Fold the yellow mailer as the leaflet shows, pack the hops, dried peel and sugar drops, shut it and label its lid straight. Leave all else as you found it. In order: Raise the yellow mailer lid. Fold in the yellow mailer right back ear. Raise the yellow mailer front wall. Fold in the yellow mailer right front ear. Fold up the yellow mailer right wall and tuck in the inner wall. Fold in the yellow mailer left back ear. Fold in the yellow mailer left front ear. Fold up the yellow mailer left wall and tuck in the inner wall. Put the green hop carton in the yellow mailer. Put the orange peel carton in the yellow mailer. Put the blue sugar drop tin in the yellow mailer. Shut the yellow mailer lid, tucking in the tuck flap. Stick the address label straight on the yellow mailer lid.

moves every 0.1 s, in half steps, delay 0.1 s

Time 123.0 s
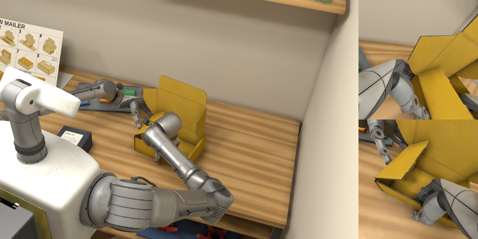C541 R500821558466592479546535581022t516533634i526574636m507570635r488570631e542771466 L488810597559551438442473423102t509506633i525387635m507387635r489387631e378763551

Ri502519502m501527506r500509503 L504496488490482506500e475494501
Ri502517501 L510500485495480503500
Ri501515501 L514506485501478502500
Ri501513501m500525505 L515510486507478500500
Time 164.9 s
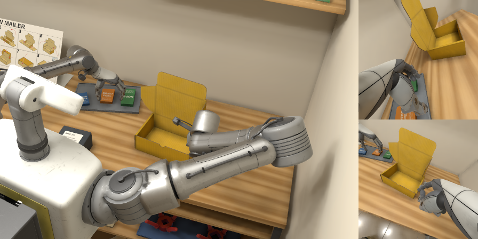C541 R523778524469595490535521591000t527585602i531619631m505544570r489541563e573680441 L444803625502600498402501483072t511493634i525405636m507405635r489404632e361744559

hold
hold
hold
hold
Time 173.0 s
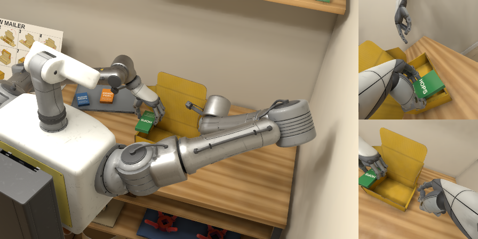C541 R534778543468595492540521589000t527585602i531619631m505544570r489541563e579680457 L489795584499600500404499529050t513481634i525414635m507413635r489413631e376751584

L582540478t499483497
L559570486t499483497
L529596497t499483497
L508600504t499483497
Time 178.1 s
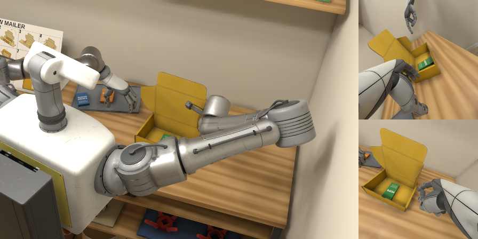C541 R534778543468595492540521589000t527585602i531619631m505544570r489541563e579680457 L455794600501600500401501516075t511495634i525404635m507403635r489403631e347743579

L446512588499494503500
L457514593500492500500
L471516598500492500500
L481520599501492502500t500501500m500499500
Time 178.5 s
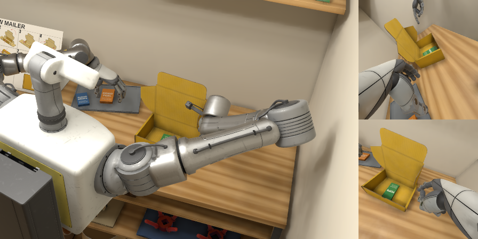C541 R534778543468595492540521589000t527585602i531619631m505544570r489541563e579680457 L444797619501600500401501511075t511495634i525403635m507403635r488402631e344741579

L489522600501492502500
L490522599503492501500
L492520601503494501500
L491518596503494501500
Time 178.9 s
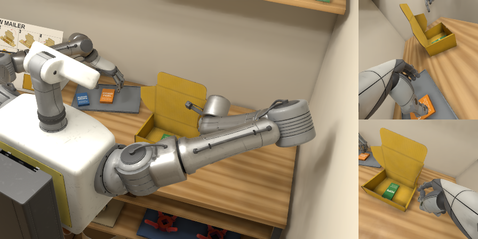C541 R534778543468595492540521589000t527585602i531619631m505544570r489541563e579680457 L440802640501600499400501506077t511496634i525403635m507402635r488402631e354743583

L496512558
L498504518504498502500
hold
hold
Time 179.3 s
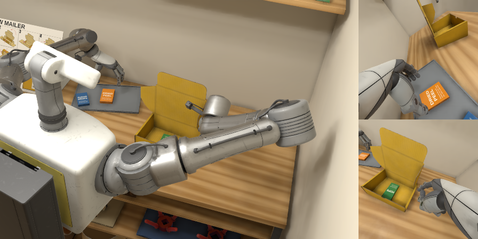C541 R534778543468595492540521589000t527585602i531619631m505544570r489541563e579680457 L439805654501600499400501503077t511496634i525403635m507402635r488402631e365743586

hold
hold
L503498498
L505498497
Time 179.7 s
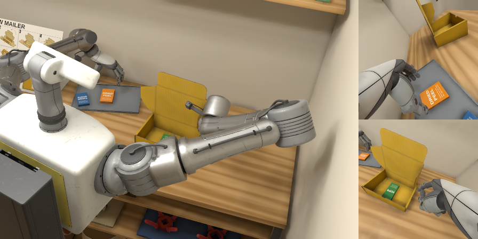C541 R534778543468595492540521589000t527585602i531619631m505544570r489541563e579680457 L439805654500600500400500503077t511496634i525403635m507402635r488402631e365743586

hold
hold
hold
L496516491
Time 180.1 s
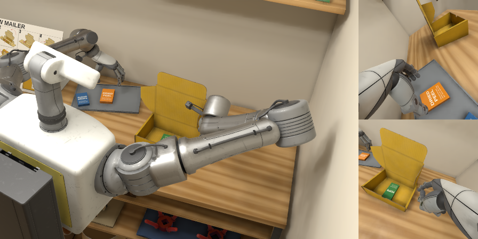C541 R534778543468595492540521589000t527585602i531619631m505544570r489541563e579680457 L440805654500600501400500503077t511496634i525403635m507402635r488402631e365743586

L493536486
L492546481500498500500e500518493
L493542483t500499500i500501500m500501500r500501500
L495536489t500497500i500502500
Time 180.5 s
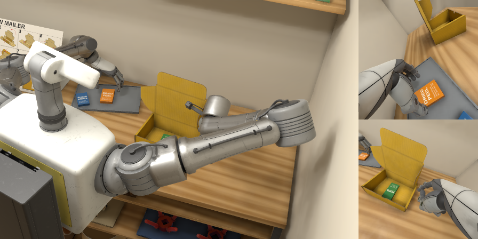C541 R534778543468595492540521589000t527585602i531619631m505544570r489541563e579680457 L438812651500600500400500502077t511496634i525403635m507402635r488402631e364746584

L497532492t500492500i500505500m500503500r500502500
L499526498t500498500i500502500r500502500
L501524497t500497500i500503500
L501514497t500503500i500499500
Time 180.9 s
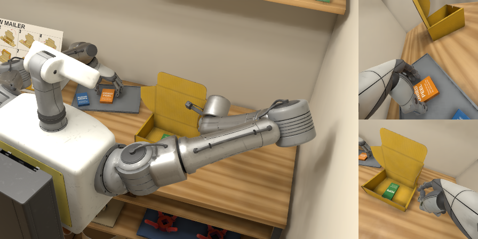C541 R534778543468595492540521589000t527585602i531619631m505544570r489541563e579680457 L438819651500600500400500502069t512491634i525406635m507405635r489404631e365749583

hold
Li500498500
Lt500499500i500501500m500502500r500502500
Lt500498500i500502500m500501500
Lt500492500i499506500m500502500r500502500
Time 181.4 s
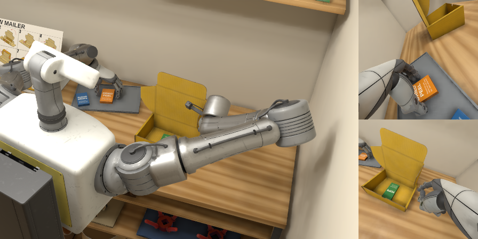C541 R534778543468595492540521589000t527585602i531619631m505544570r489541563e579680457 L438821651500600501400500502070t511493634i525406635m507406635r489405631e366750583

Lt500499500i500501500
Lt500496500i500503500m500502500r500503500
Lt500501500i501500500r500501500
Lt500499500i500501500r500504500
Lt500493499i500504500m500502500
Lt500498500i500502500m500503500
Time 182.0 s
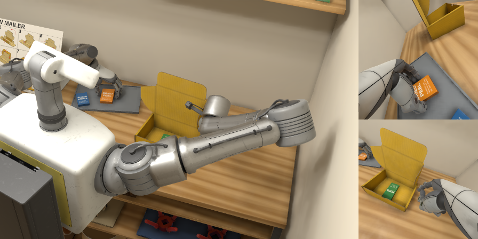C541 R534778543468595492540521589000t527585602i531619631m505544570r489541563e579680457 L438821651500600501400500502063t512488634i525410635m507408635r489408631e366750583

Lt500497500i500503500m500502500
Lt500492500i499506500m500504500r500503500
Lt501486498i499509499m500505499
Lt501483497i499510499m500506499r500507500
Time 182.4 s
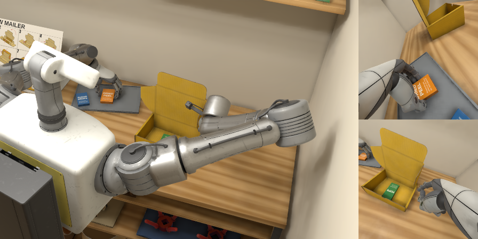C541 R534778543468595492540521589000t527585602i531619631m505544570r489541563e579680457 L438821651500600501400500502055t513484634i525414635m507411635r489411631e366750583

Lt500487498m500503500r500505500
Lt500486498i500511499m500505500r500502500
Lt500485498i500512499m500505500r500502499
Lt500484497
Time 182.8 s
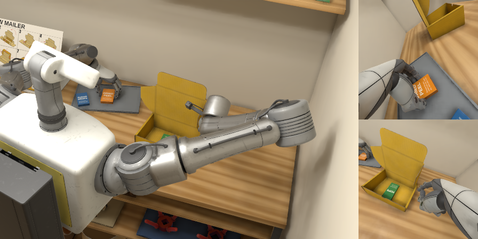C541 R534778543468595492540521589000t527585602i531619631m505544570r489541563e579680457 L438821651500600501400500502051t513482634i525415635m507414635r489414632e366750583

Lt500484497
Lt500483497
Lt500483497
L499494496t500483497
L499470496t500483497i499511498
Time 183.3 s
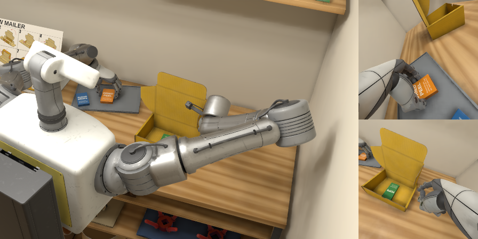C541 R534778543468595492540521589000t527585602i531619631m505544570r489541563e579680457 L438821651500600501400500502051t513482634i525415636m507414635r489415631e366750583

L499442498t500483497
L499426498t500483497
L501430497t500483498
L501456497t500483498
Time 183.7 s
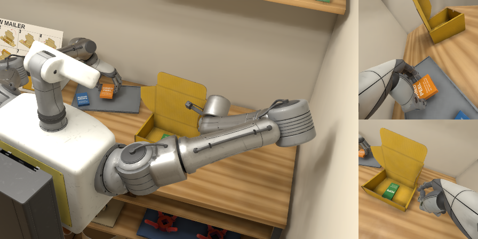C541 R534778543468595492540521589000t527585602i531619631m505544570r489541563e579680457 L438811651500600501400500502050t513482634i525416635m507414635r489415631e362746584

L499482498t500483498
Lt500483497
Lt500483497
Lt500483497
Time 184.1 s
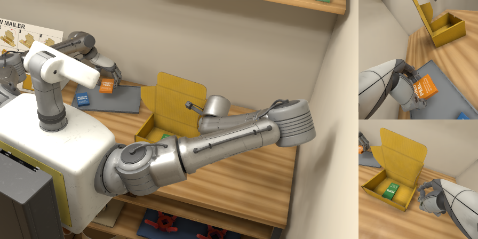C541 R534778543468595492540521589000t527585602i531619631m505544570r489541563e579680457 L438806651500600501400500502051t513482634i525416635m507414635r489415631e361744584

Lt500483497
Lt500483497
L499498496t500483497
Lt500483497
L498496497t500483497
Lt500483497
Lt500483497
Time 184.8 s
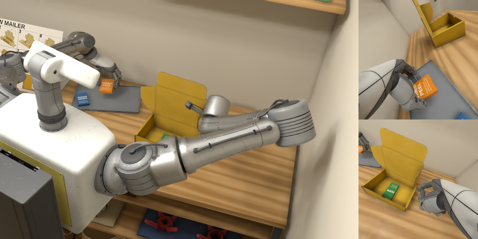C541 R534778543468595492540521589000t527585602i531619631m505544570r489541563e579680457 L438806650500600501400500502050t513482634i525416635m507414635r489415631e361744584

L506492477500504500500t500483497
L518480439500508500500t500483497r500501501e471492493
L525468410500510500500t500483497
L527464399500512500500t500483497m500505499
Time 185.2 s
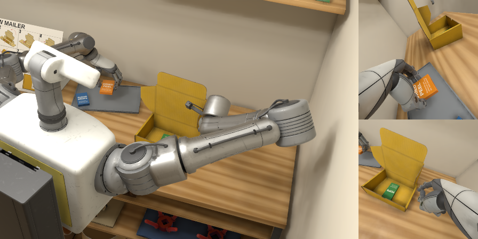C541 R534778543468594492540521589000t527585602i531619631m505544570r489541563e579680457 L440804645500600501400500505050t513482634i525416635m507414635r489415631e357743583

L529468397499512498500t500483497r500502500
L531470401499512498500t500483497
L535474403497514499500t500483497
L539480402498514501500t500483497
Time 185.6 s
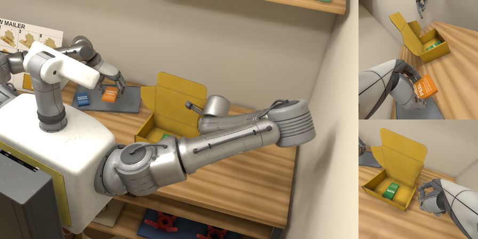C541 R534778543468595492540521589000t527585602i531619631m505544570r489541563e579680457 L446798624500600501401500513050t513482634i525416635m507415635r489415632e349741581

L544486402498512501500t500483497
L547490402497512499500t500483497
L553494408499512498500t500483497
L564494417499512498500t500483497
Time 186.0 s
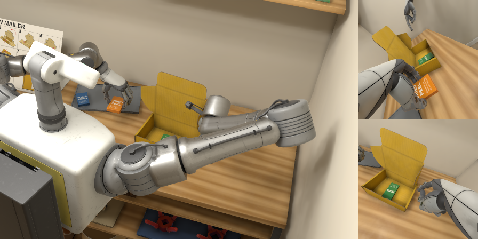C541 R534778543468594492540521589000t527585602i531619631m505544570r489541563e579680457 L455795604499600501403499523050t513482634i525416635m507415635r489415632e349743580

L577496432t500483497
L588498449t500483497
L597502457t500483497
L600500465t500483497
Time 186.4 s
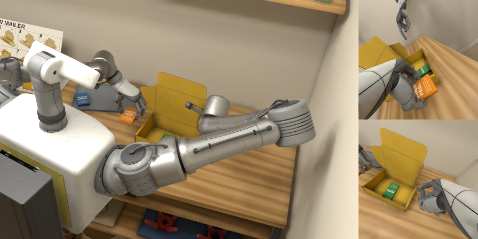C541 R534778543468595492540521589000t527585602i531619631m505544570r489541563e579680457 L471794589500600500404500528050t513482634i525416635m507415635r489415632e361748583

L601500467t500483497
L599500468t500483497
L592514468t500483497
L579538474t500483497
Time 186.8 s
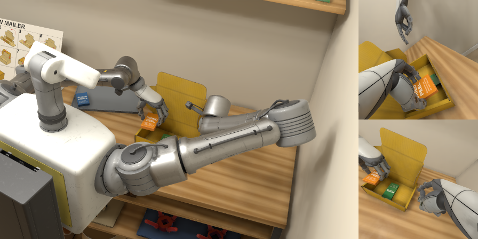C541 R534778543468595492540521589000t527585602i531619631m505544570r489541563e579680457 L492795582499600500404499528050t513482634i525416635m507415635r489415632e382753584

L555564481t500483497
L525588490t500483497
L503582498t500483497
L494554499t500483497
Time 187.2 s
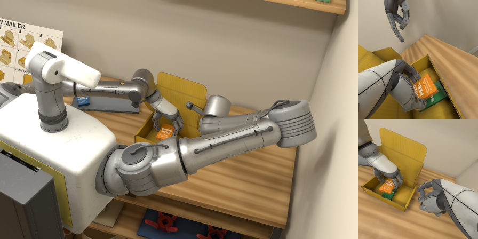C541 R534778543468594492540521589000t527585602i531619631m505544570r489541563e579680457 L505808578499600500404499528050t513482634i525416635m507415635r489415632e394760580

L494532502t500483497
L496524501t500483497
L497518499t500491499i499505500m500502500r500501500
Lt500501500i500501500m500501500r500501500
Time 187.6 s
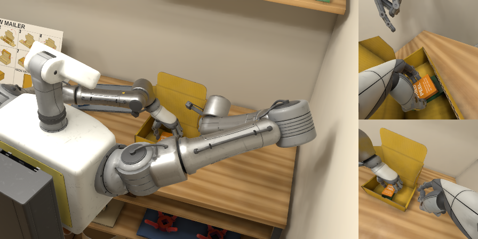C541 R534778543468595492540521589000t527585602i531619631m505544570r489541563e579680457 L505817578500600500404500528050t513482634i525416635m507415635r489415632e394764578

Li500499500m500499500r500499500
Lm500499500r500499500
Lt500499500i500499500m500498500r500498500
Lt500501500i500499500m500498500r500498500
Lt499504500i500495500m500495500r500495500
Lt499509500i500492500m500492500r500492500
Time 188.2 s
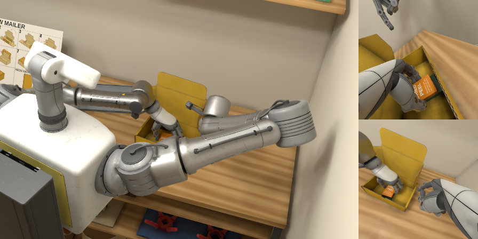C541 R534778543468594492540521589000t527585602i531619631m505544570r489541563e579680457 L505818578500600500404500528055t513485634i525414635m507413636r489413632e394765577

Li500492500
Li499496500m499497500
Lt500501500
hold
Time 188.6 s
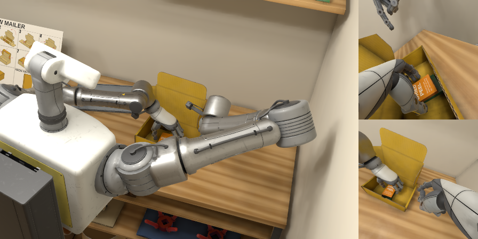C541 R534778543468594492540521589000t527585602i531619631m505544570r489541563e579680457 L505818578500600500404500528071t511493634i525405636m507405636r489405632e394765577

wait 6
L496498501
hold
hold
hold
L497508499
L497516499
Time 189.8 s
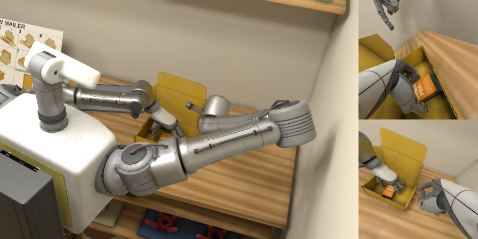C541 R534778543468594492540521589000t527585602i531619631m505544570r489541563e579680457 L505818579500600500404500528071t511493634i525405636m506406636r489405632e394765577

L499518498
L499516498
hold
hold
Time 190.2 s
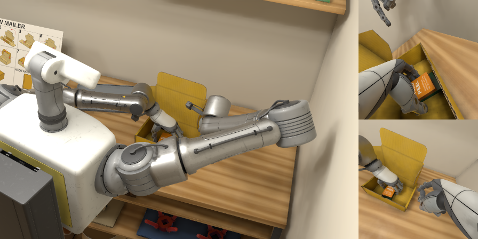C541 R534778543468594492540521589000t527585602i531619631m505544570r489541563e579680457 L505822579500600500404500528071t511493634i525406636m506406636r489405632e394766576

hold
Lt500498500i500503500m500504500r500503500
Lt501495500i500507500m500507500r500507500
Lt501492500i500510500m500510500r500510500
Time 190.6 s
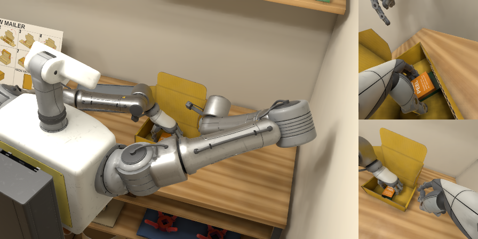C541 R534778543468594492540521589000t527585602i531619631m505544570r489541563e579680457 L505822579500600500404500528068t512492634i524407636m506407636r489407632e394766576

Lt502490500i500511500m500510500r500510500
Lt501491500i500505500m500505500r500505500
Lt500502500i500501500m500501500r500504500
Lt500495499i500502499m500501499r500501499
Lt500488498i500507499m500504499r500502499
Lt501482498i500509499m500505499r500502499
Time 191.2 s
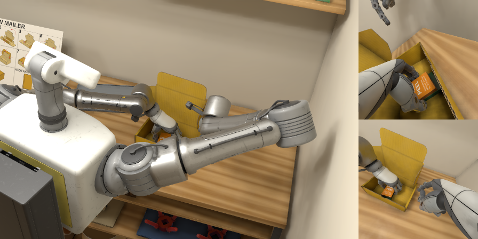C541 R534778543468594492540521589000t527585602i531619631m505544570r489541563e579680457 L505822579500600500404500528053t513486634i525417635m506416635r489417631e394766576

Lt501483498r500502500
Lt501482498i499511499m500507499
Lt501482497
Lt501482497
Lt501482497
L498498501t501482497
L500498507t501482497
L504498512t501482497
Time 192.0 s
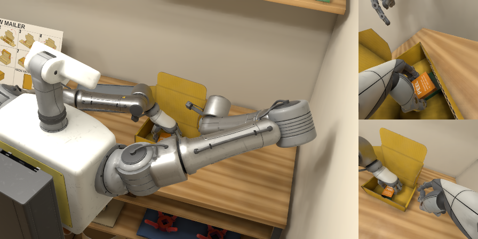C541 R534778543468594492540521589000t527585602i531619631m505544570r489541563e579680457 L505822579500600500404500528050t513484634i525418636m506417636r489417631e394766576

L504498512t501482497
L501498509t500491499i500505499m500503499r500501500
Lt500499500i500499500m500500501r500499500
L498498501t500501500m500499500
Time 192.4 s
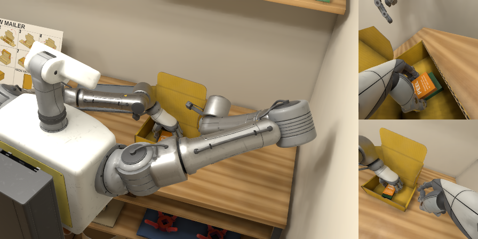C541 R534778543468594492540521589000t527585602i531619631m505544570r489541563e579680457 L506822581500600500404500528050t513484634i525418636m506417636r489417631e396765577

Li500499500m500499500r500499500
Lt500501500i500499500m500499499r500499500
Li500499500m500499500r500498500
Lt499504500i500495500m500495500r500495500
Lt499507500i500491500m500492500r500492500
Li500491500m500492500r500492500
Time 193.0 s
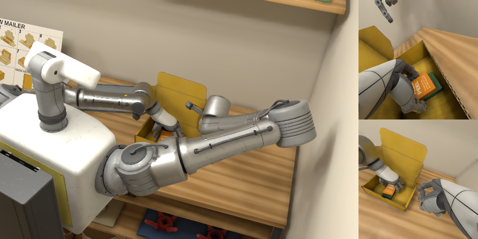C541 R534778543468594492540521589000t527585602i531619631m505544570r489541563e579680457 L506822582500600500404500528059t512488634i525413636m506413636r489412631e396765577

Lt500503500
Li500498500
Lt500499500
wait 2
L499478498
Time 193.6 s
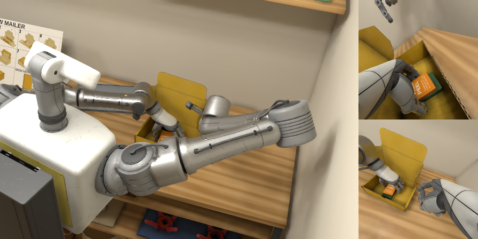C541 R534778543468594492540521589000t527585602i531619631m505544570r489541563e579680457 L506822582500600500404500528070t512492634i525406636m506406636r488406631e396765577

L499446498
L496422498
L494416495500502500500e497456527
L493414493
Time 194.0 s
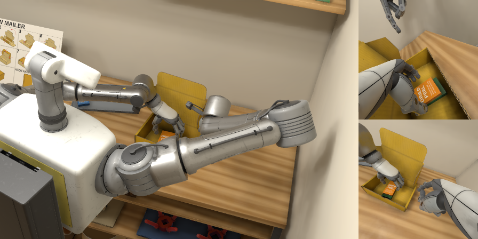C541 R534778543468594492540521589000t527585602i531619631m505544570r489541563e579680457 L505811581500600501404500528070t512492634i525406636m506406636r489406631e395762579

L492414491
L492434491
L495466493
hold
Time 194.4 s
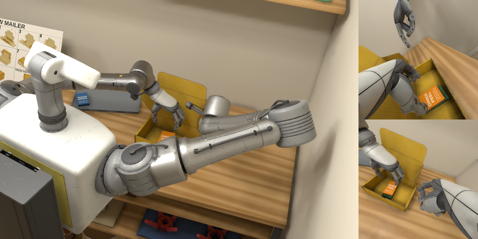C541 R534778543468594492540521589000t527585602i531619631m505544570r489541563e579680457 L504796580500600501404500528070t512492634i525406636m506406636r489406631e393753584

hold
L497500499
hold
L488498501500498500500
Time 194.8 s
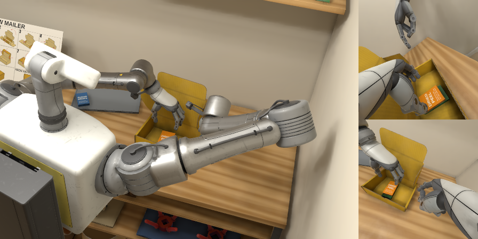C541 R534778543468594492540521589000t527585602i531619631m505544570r489541563e579680457 L504795580500600500404500528070t512492634i525406636m506406636r489406631e394753584

L455496512500494500500
L417494524500488500500
L394492529500484500500
L392492531500484500500i500501500
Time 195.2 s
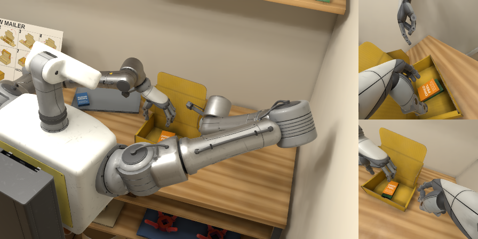C541 R534778543468594492540521589000t527585602i531619631m505544570r489541563e579680457 L493795583500600501403500522070t512492634i525406636m506406636r489406631e384753584

L394494529500484500500
L396496533498484501500
L398498536498484501500
L401500544498486501500
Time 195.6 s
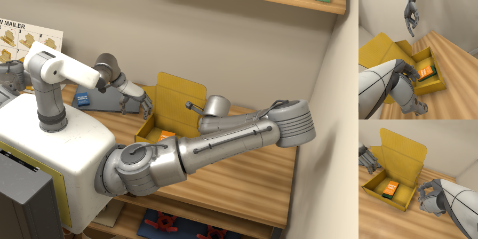C541 R534778543468594492540521589000t527585602i531619631m505544570r489541563e579680457 L471794590501600501401501510069t512492634i525407636m506406636r489406631e362750582

L405504553500486500500
L410510560501484502500i500499500
L417514567499484503500i500500499
L421516572498484501500i500500499
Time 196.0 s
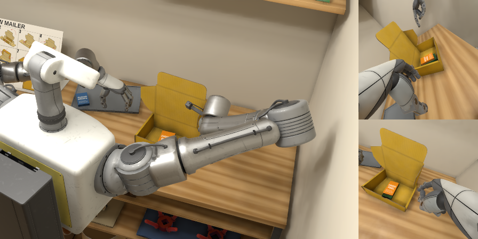C541 R534778543468595492540521589000t527585602i531619631m505544570r489541563e579680457 L451795602500600501400500499069t512492634i525406636m506406636r489406631e344745577

L423516572500484500500i500501500
L423516572500484500500
L422516571501484502500
L422516573501484502500t500499500m500501500r500501500
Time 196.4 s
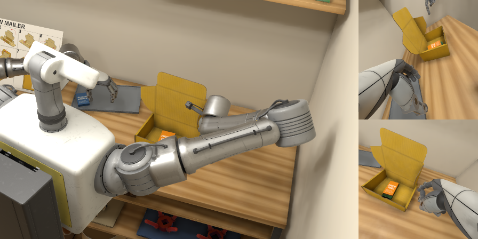C541 R534778543468595492540521589000t527585602i531619631m505544570r489541563e579680457 L435799618500600500401500488069t512492634i525407635m506406636r489406631e335740573

L423516572501484502500
L423516572500484500500
L423516572502484499500
L429514566503486501500
